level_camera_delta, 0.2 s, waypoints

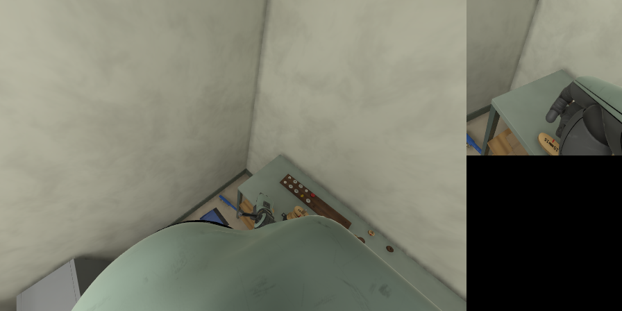R 117 828 266, -18 98 8, 44 0 90, 39, tips 20 16 138, 20 96 140, 8 53 89, -13 48 80. Base. Head -40 54. Camera 1020, 0 80 59, 100 0 0

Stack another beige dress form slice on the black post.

R530541511500508499501t500500500i500501500m500500500r500500500 B500500500
